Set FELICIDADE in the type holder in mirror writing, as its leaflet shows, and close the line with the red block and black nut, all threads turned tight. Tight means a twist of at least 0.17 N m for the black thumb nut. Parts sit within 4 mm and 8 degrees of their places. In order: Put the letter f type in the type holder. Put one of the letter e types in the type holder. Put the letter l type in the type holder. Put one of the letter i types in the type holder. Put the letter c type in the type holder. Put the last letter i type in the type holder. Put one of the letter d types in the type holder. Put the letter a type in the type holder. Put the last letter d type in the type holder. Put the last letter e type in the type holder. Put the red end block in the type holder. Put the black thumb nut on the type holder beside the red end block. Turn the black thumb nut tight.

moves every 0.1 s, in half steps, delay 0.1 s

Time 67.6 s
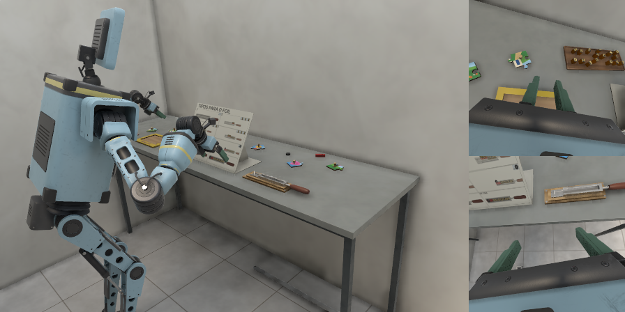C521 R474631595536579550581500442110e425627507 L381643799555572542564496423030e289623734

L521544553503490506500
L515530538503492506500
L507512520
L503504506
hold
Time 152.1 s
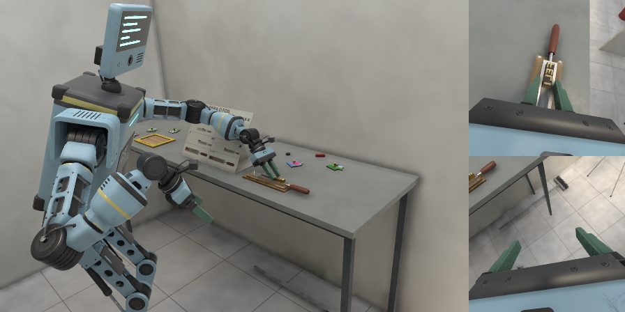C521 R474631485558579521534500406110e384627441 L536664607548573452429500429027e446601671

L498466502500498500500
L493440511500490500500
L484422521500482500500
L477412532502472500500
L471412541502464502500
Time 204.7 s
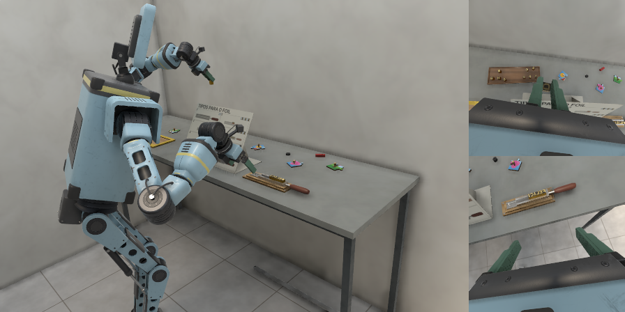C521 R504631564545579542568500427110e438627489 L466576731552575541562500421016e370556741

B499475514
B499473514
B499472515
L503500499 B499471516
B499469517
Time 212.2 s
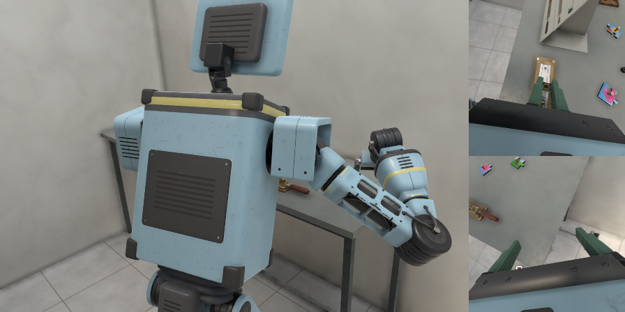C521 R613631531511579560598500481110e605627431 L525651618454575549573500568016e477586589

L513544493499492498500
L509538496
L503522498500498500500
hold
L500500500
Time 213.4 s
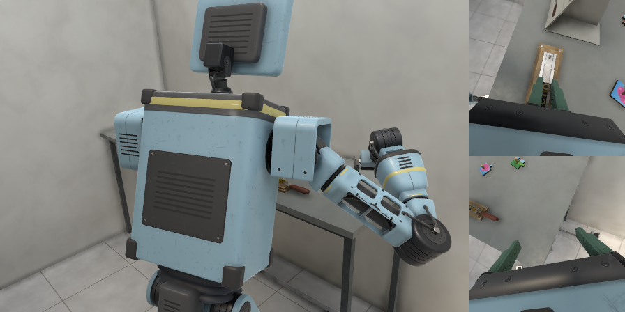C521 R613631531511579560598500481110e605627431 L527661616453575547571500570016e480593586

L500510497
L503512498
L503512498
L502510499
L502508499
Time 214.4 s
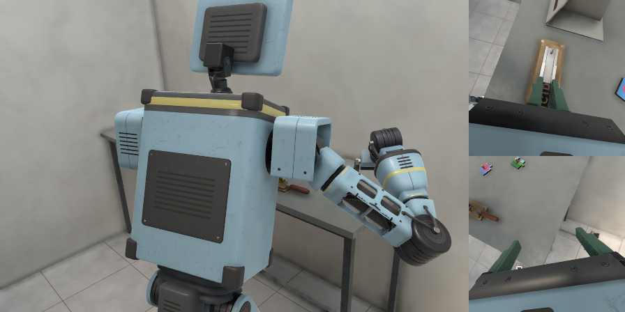C521 R613631531511579560598500481110e605627431 L527664615453575548571500570021e481595584

hold
hold
L498492501
L497474502
L492452506500504500500
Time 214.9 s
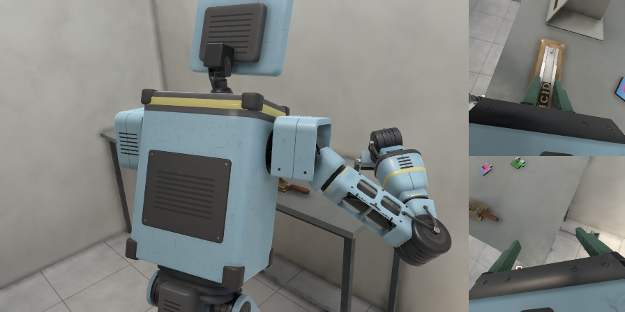C521 R613631531511579560598500481110e605627431 L527662615454575547571499570027e481594585

L480428510500510500500
L468410513499514498500
L457404519497518500500e433414541
L450406523497522500500e428406534
L447408523497524500500e421412527
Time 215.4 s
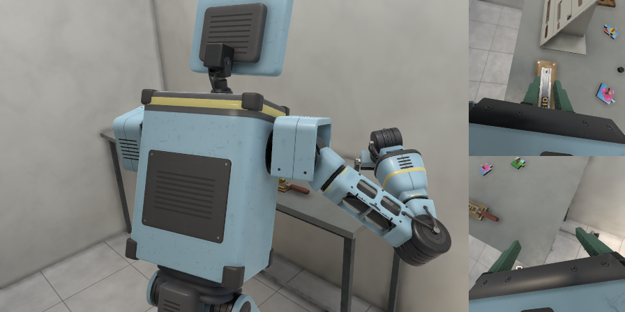C521 R613631531511579560598500482110e605627431 L518640619462576553581500559027e466574595

L446406524496524498500e413426523
L445408522496522498500e408434516
L443410524497522500500e408440509
L446408524497524500500
L449408524497524500500
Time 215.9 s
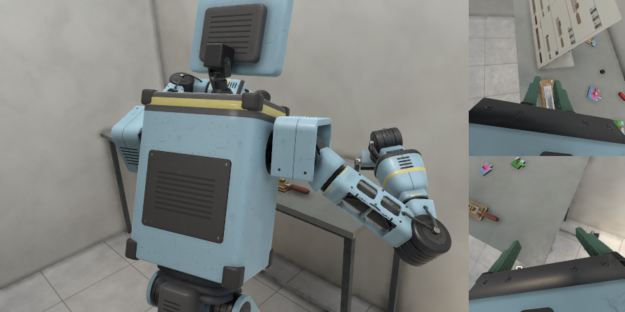C521 R613631531511579560598500482110e605627431 L504615626476578558592499540027e442557599

L446410524496524501500
L446408524496522501500
L446408524497522500500
L447412523497524500500e419472479
L449414522497524500500e427474476
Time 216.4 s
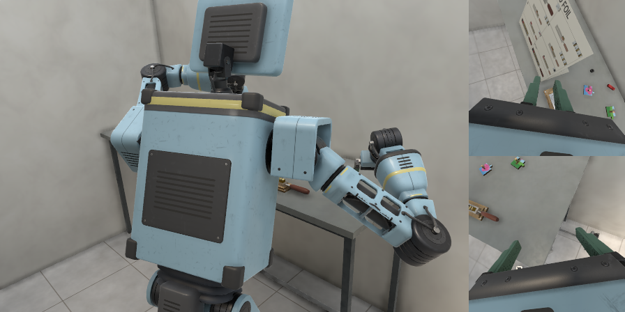C521 R613631531511579560598500482110e605627431 L489590632489580559598500518027e418548595

L454422518497520500500
L464440516497514500500
L478462511498510501500
L490482507
L498494501
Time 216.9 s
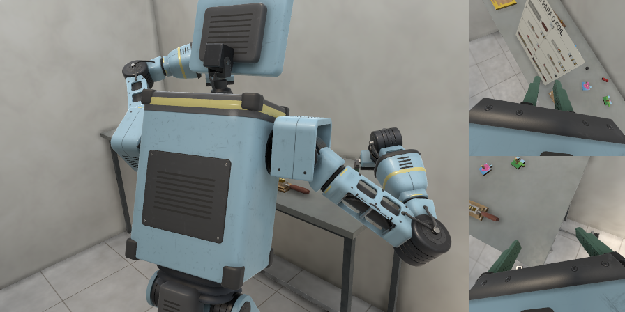C521 R613631531511579560598500481110e605627431 L481577635496581558600500506027e408545592

hold
hold
hold
B500502499
B501504497
B502507496
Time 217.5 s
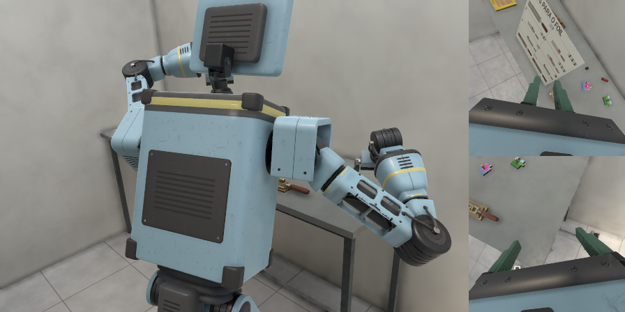C521 R613631531512579560598500481110e604627431 L481576636496581558600500506027e408545592

B502509494
B503511493
B503513491
B504516490
B504518488
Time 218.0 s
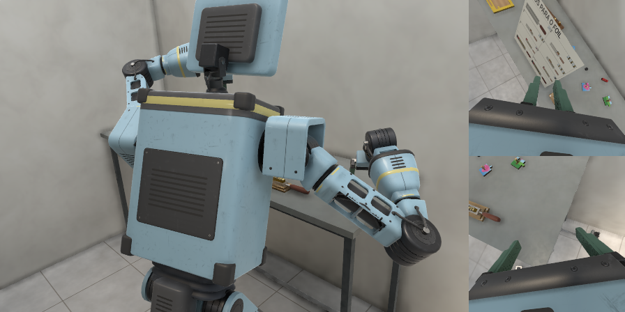C521 R609631531513579560598500478110e597627432 L481577640498581559600500503027e406545599

B505520487
B506522485
B506524484
B506526483
B507527482
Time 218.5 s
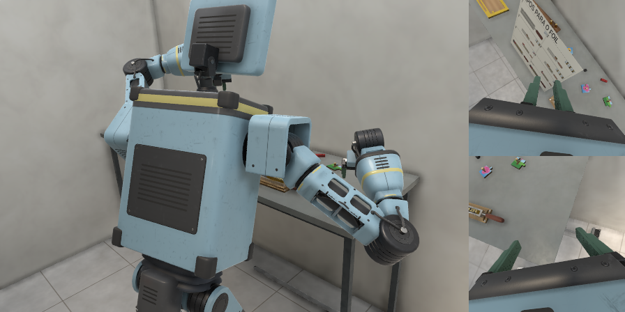C521 R602631532517579559596500473110e585627433 L480577648501581559600500497027e403545611

B508529481
B508531479
B508533478
B509534478
B509535477
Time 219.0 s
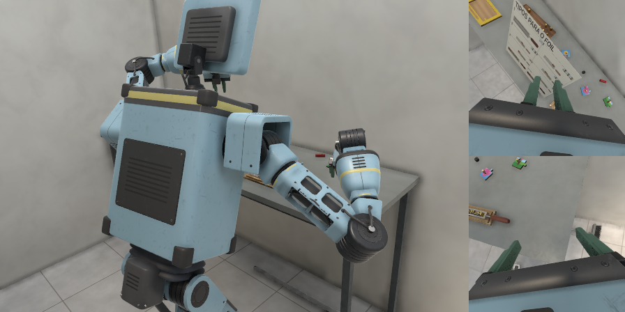C521 R592631534521579558594500465110e568627437 L480577659506581558599500490027e401545628

B509536476
B510537475
B510538475
B510539474
B510540473
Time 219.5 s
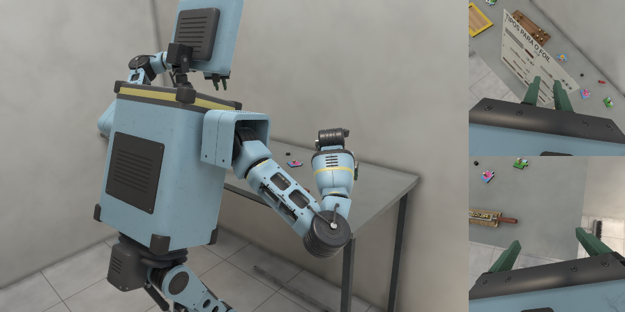C521 R581631537526579555590500457110e548627443 L481577672511581557598500480027e399545649

B511540473
B511540473
B511541473
B511541473
B510540473
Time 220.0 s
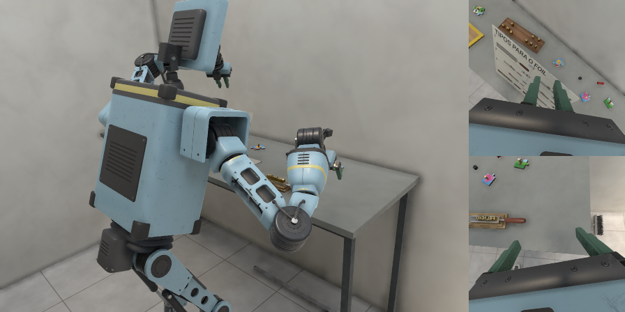C521 R570631542532579552585500448110e527627451 L484577686517581556596500470027e400545671

B510540473
B511540474
B511540474
B510540474
B510538474
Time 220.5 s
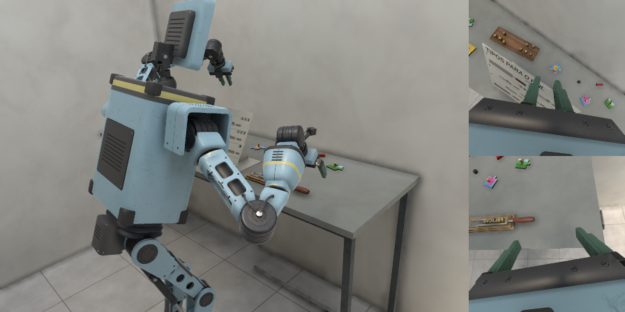C521 R559631548537579549580500440110e507627462 L487577700522581554592500461027e403545693

B510537475
B509537476
B509536477
B509534477
B509533478
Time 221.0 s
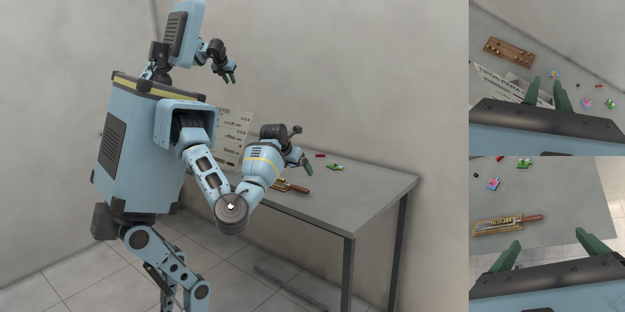C521 R549631554541579545574500433110e490627473 L492577712527581552588500453027e407545712

B508531479
B507530480
B507528481
B507526483
B506524484
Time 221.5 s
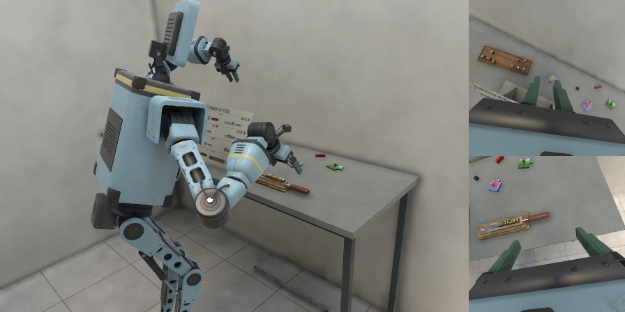C521 R542631559544579542569500428110e477627483 L496577721531581550585500447027e412545728

B506523485
B505521486
B505519488
B504516489
B503514491
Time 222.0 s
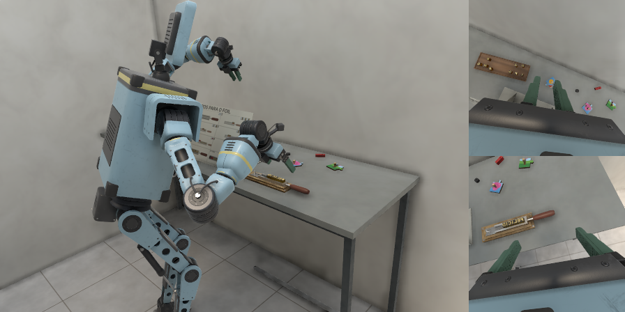C521 R537631563546579540565500424110e469627490 L500577727533581548582500443027e416545738

B503512492
B502509494
B502507495
B501505497
hold
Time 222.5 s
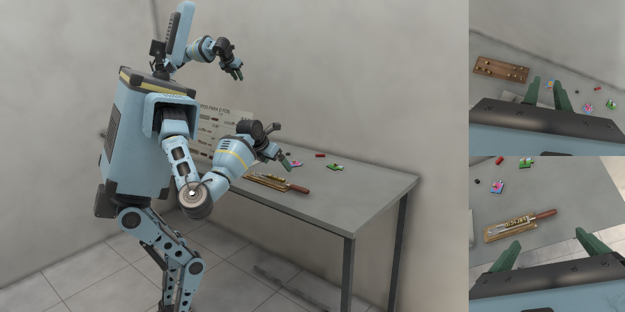C521 R536631565547579539564500423110e465627493 L502577729535581547581500441027e417545743

hold
hold
hold
hold
L499502502
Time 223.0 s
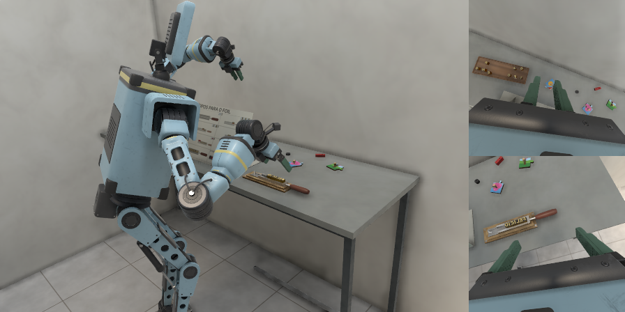C521 R536631565547579539564500423110e465627493 L501577729535581547581500441027e417545743

L496514509500504500500
L491532518500508500500
L484554531498514501500
L479570540498518501500
L475580547498520501500
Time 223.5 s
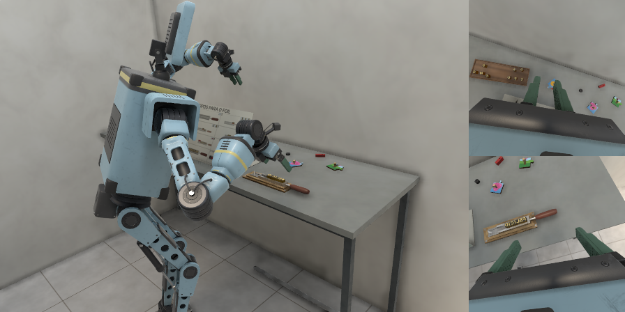C521 R535631565547579539564500423110e465627493 L498587735538582543575500433027e410553749

L473586549497522503500
L475586549497522503500e439550528
L475586549498522501500e439546521
L475586549498522501500
L473588549497522503500
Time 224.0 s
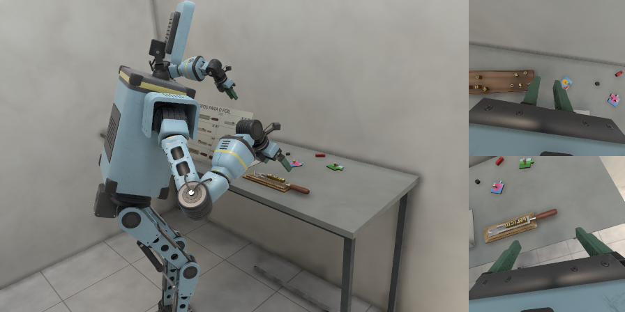C521 R535631565547579539564500423110e465627493 L491610749544584533560500420027e394567756

L475588549497522503500
L475588549499522502500
L475586549499522502500
L475584549498522501500
L475586549498522501500
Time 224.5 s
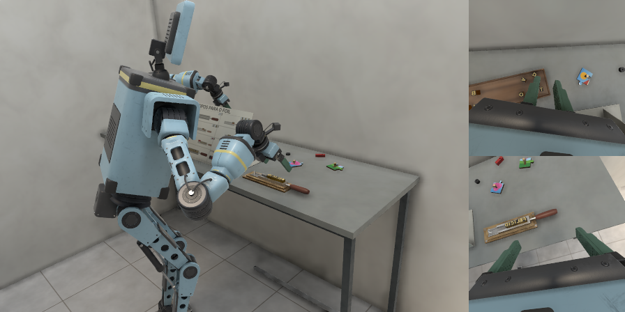C521 R535631565547579539564500423110e465627493 L484634762548585522542500409027e382578757

L475588547499520502500
L477578542499518502500
L480570536499516502500e494508500
L484562531499514502500
L490554524499512502500
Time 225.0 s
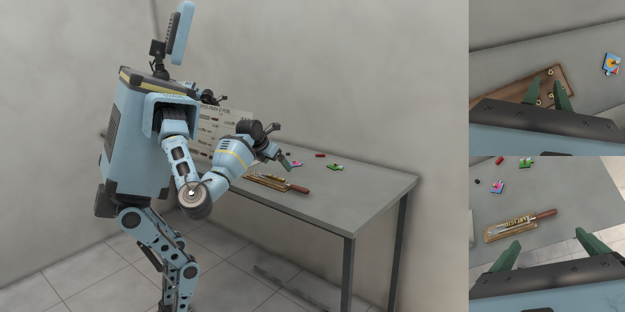C521 R535632565547579539564500423110e465627493 L479654773549586513526500404027e379582757

L492548514
L494542509500504500500
L497524503500502500500
hold
hold
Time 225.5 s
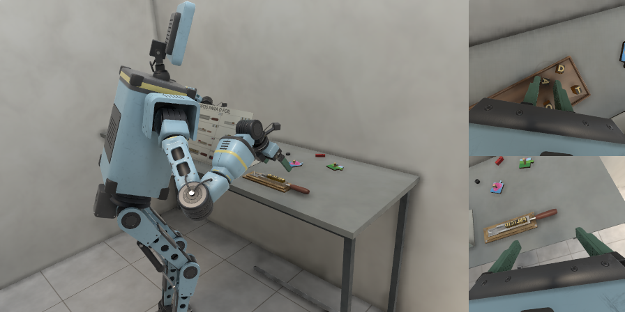C521 R535631565547579539564500423110e465627493 L477663775549587511523500403027e381584758

hold
L507508504
L514516508500502500500
L511522505
L506520502
L500512500
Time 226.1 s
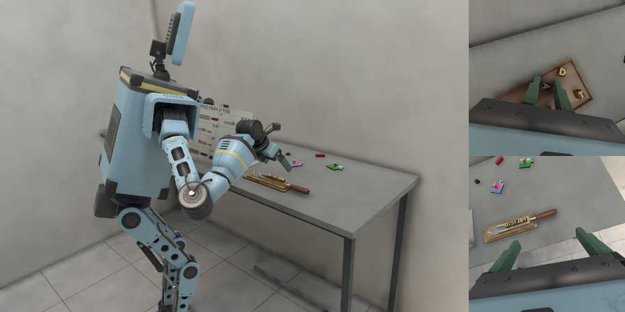C521 R536631565547579539564500423110e465627493 L479667776549587511522500402027e384585758

hold
L500500500
L500500500500500500481
hold
hold
hold
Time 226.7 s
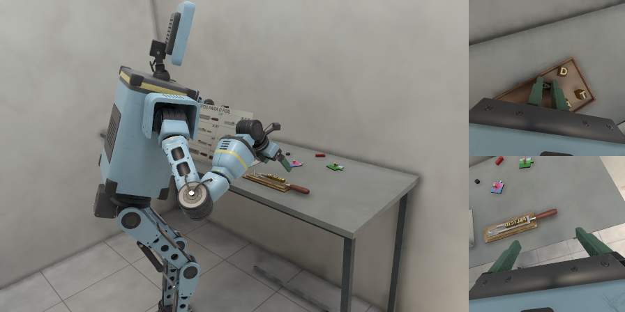C521 R535631565547579539564500423110e465627493 L479667776549587511522500402016e384585758

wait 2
L500482500
L501462498
L502434494500496500500
L503416490499490502500
L506402483500484500500e486474498
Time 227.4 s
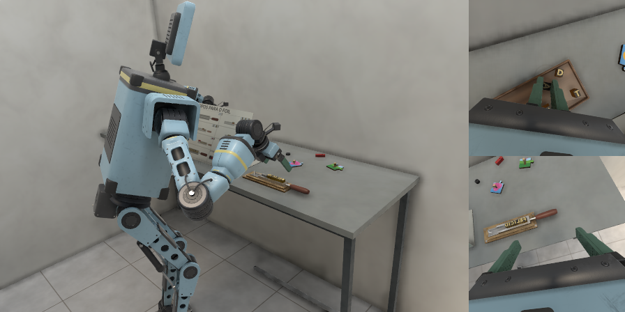C521 R535631565547579539564500423110e465627493 L480657775549586512524500403016e381583758

L510402478500478500500
L513402472500472500500
L512406468499470502500
L515404467500468500500
L515404467500468500500e531464500
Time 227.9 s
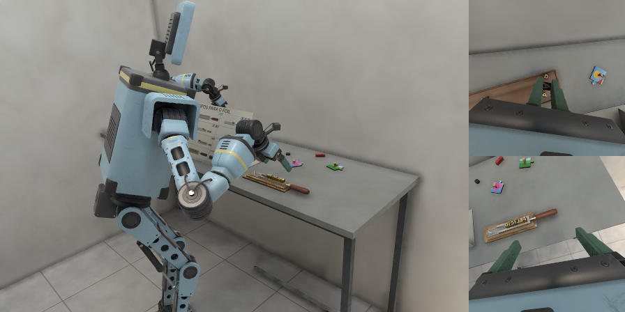C521 R535631565547579539564500423110e465627493 L482631768544587523546500411016e382576757

L515402467500468500500e538458497
L515404467499468502500e543452493
L515406467499468502500
L513404466500468500500
L513402464500468500500
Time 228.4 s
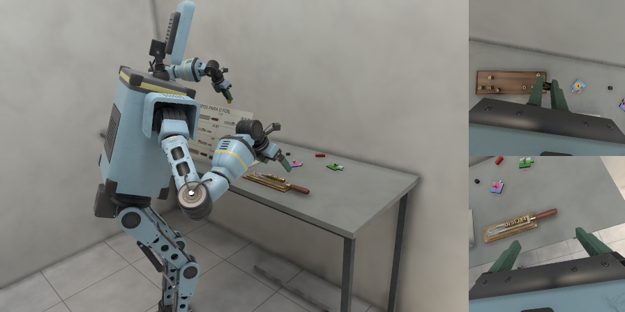C521 R535631565547579539564500423110e465627493 L486605759536587535570500429016e393564756

L515406467500468500500
L514408469502470501500
L514414471502472501500e547442471
L510434476500478500500
L506454483500484500500
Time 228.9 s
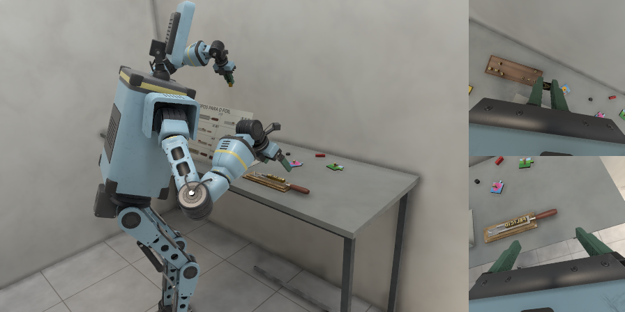C521 R536631565547579539564500423110e465627493 L490581751525587543587500451016e406550749

L502478492
L501492498500498500500
hold
hold
hold
B500498501
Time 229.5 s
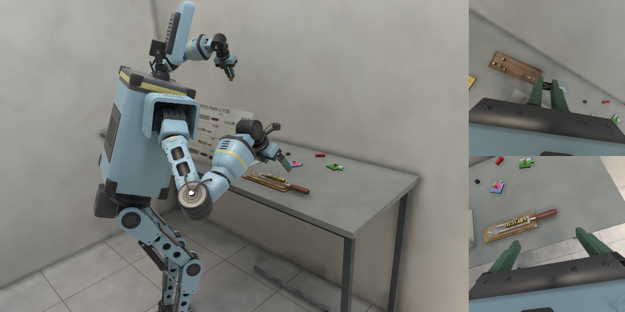C521 R535631565547579539564500423110e465627493 L491576749523587545589500455016e407549748

B499495502
B499492502
B499490503
B498488504
B498486505
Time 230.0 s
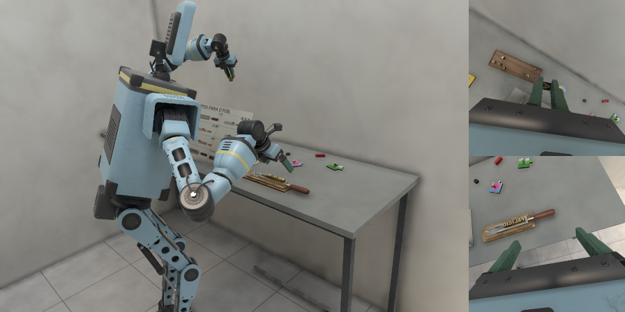C521 R537631562547579539564500423110e468627490 L491576746522587545590500456016e407549744

B498484506
B498482506
B497479507
B497477508
L501498498 B497475509
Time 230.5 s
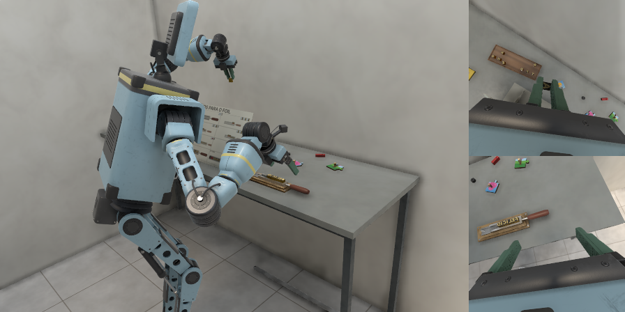C521 R541631556546579540566500425110e474627482 L490576738521587545591500458016e407549734

B497473509
B496471510
B496470510
B496468511
B496467511
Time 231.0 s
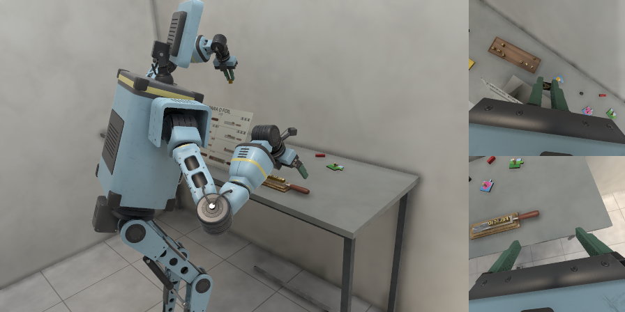C521 R548631546544579542569500428110e483627469 L490576726519587546592500462016e407549719

B495465512
B495464512
B495463513
B496462513
B496461514
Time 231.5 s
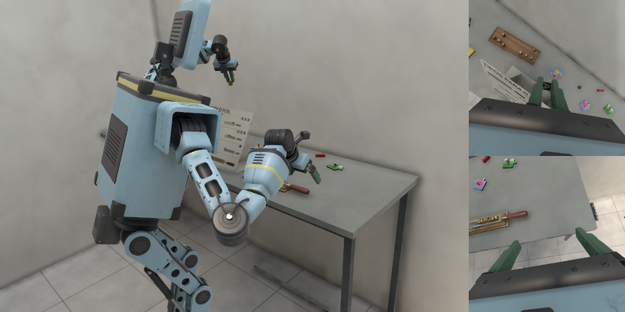C521 R557631534542579544572500431110e496627455 L491576712517587547594500466016e408549701

B495460514
B495460514
B495460514
B495460514
B495459514
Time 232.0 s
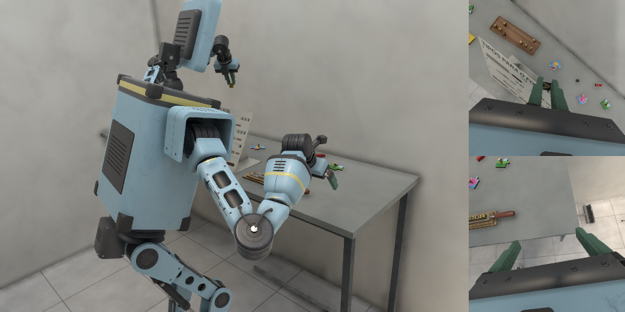C521 R568631522540579546576500435110e511627439 L492576696515587548596500471016e410549680

B495459514
B495459514
B495459514
B495460514
B495461513
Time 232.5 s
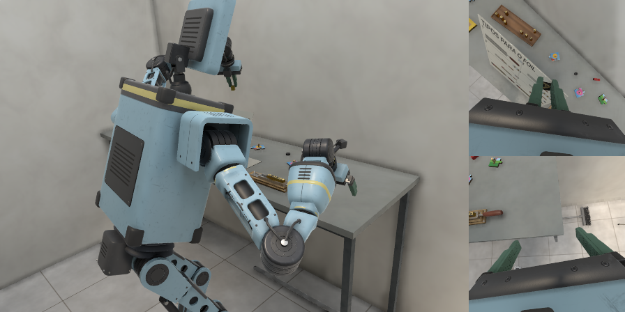C521 R579631509537579548579500439110e527627424 L495576679512587548597500476016e414549659

B495462513
B495462513
B495463513
B495464512
B496466512
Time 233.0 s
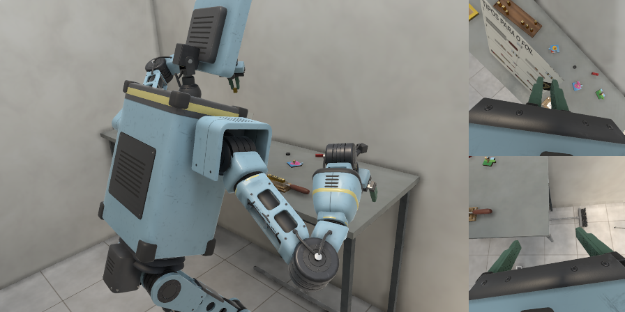C521 R590631499535579550582500443110e542627411 L498576664510587549598500481016e418549641

B496467511
B496469511
B496470510
B496472510
B497474509
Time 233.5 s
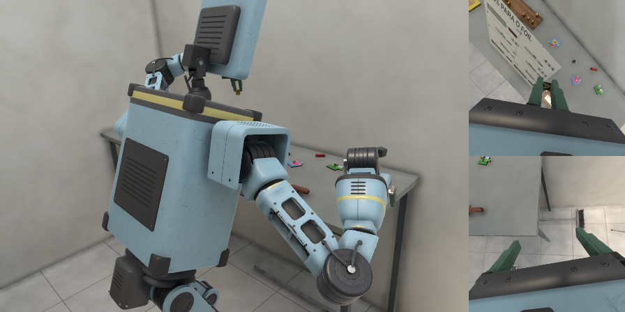C521 R600631490533579552584500446110e555627401 L501576652508587549599500485016e422549625

B497476508
B497478507
B497480507
B498482506
B498484506
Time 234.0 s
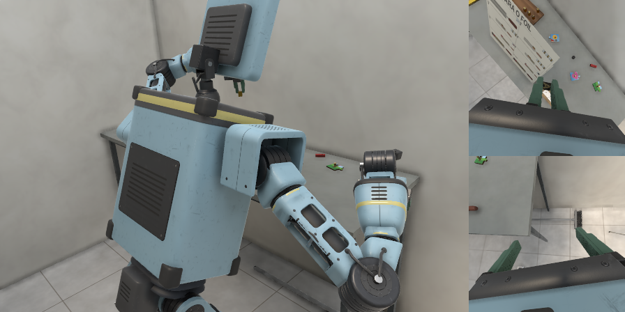C521 R606631485532579552586500448110e564627394 L503576643507587550599500487016e425549615

B498486505
B498489504
B499491503
B499493502
hold
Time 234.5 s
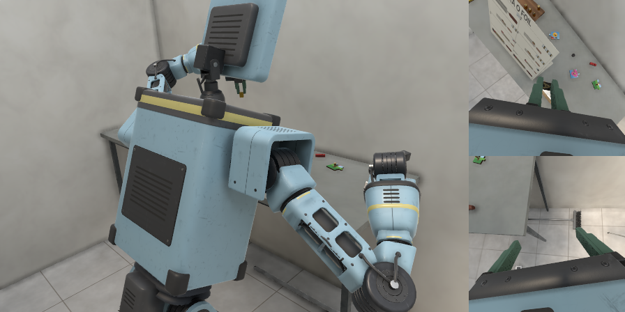C521 R610631482531579553586500450110e568627391 L504576639506587550599500489016e426549609

hold
hold
hold
hold
hold
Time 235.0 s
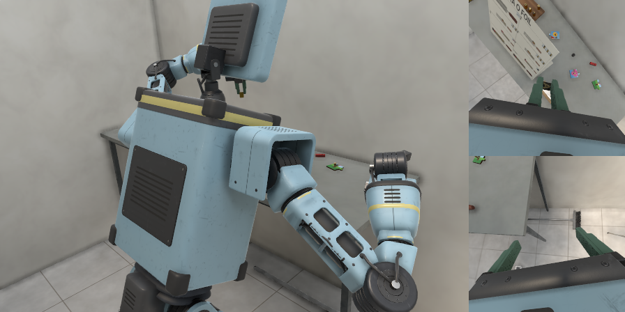C521 R610631482531579553586500450110e568627391 L504576639506587550599500489016e426549609

L503516495500494500500
L508536491500488500500
L516562484500480500500
L522580479500474500500
L524592476500470500500
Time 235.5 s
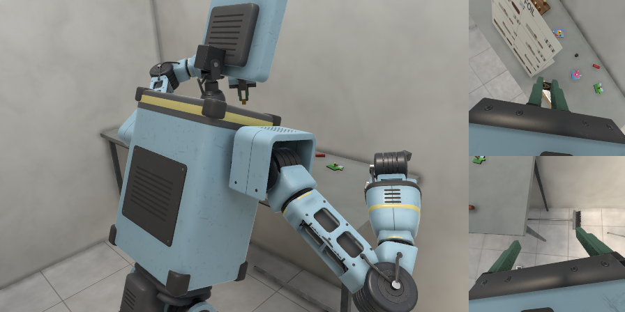C521 R610631482531579553586500450110e569627390 L507588636499587550600500502016e431551611

L525594474500468500500e553522508
L525598474500468500500e560522505
L525598474500468500500e558526504
L525598474500466500500
L525598474500466500500
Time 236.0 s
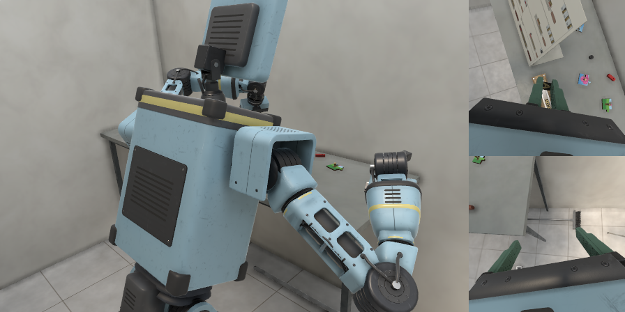C521 R610631482531579553586500449110e569627390 L514615629484586547595500533016e447559612

L527596472500468500500
L525598474500468500500
L525598474500468500500
L524596476500470500500e560550488
L519580479500474500500e548542487
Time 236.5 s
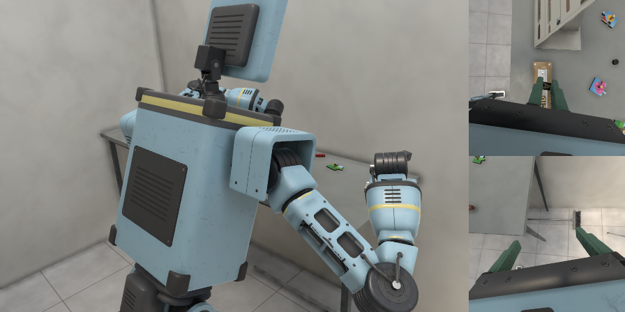C521 R610631482531579553586500449110e569627391 L521641622470586541581501559016e464572611

L516564484499480497500e534536490
L512556486498486499500
L510552490500490500500
L507546493500492500500
L502538497
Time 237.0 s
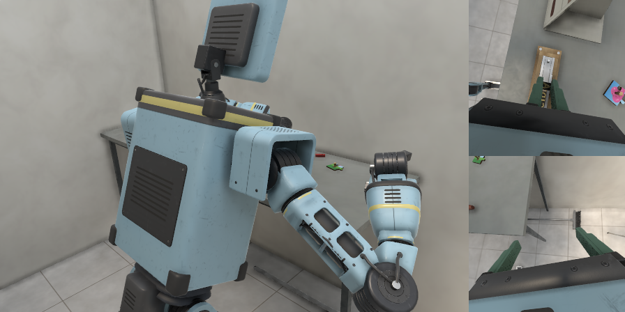C521 R610631482531579553586500449110e569627390 L524656619465586536572500570016e471581608

L501522498500498500500
hold
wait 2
L500502500
L501508498
L501512498
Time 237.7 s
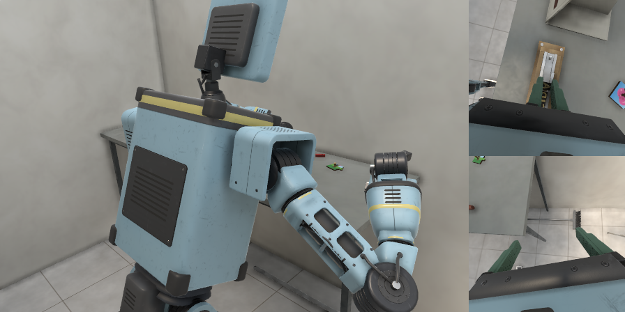C521 R610631482531579553586500450110e569627390 L524659619464586536571500570016e472583607

L502512497501500498500
L502510497
L502510497
L502510497
L501510498
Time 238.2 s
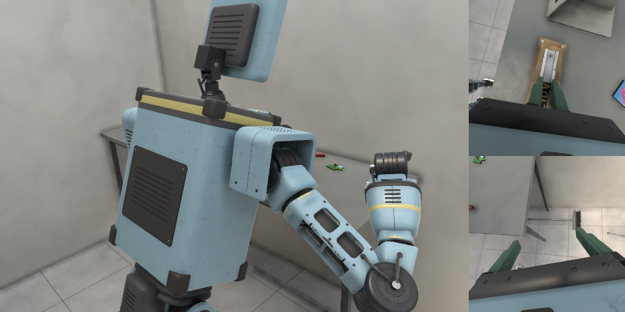C521 R610631482531579553586500450110e569627390 L524663618465587536571499570016e473585607

L501510498
L501510498
L501510498
hold
hold
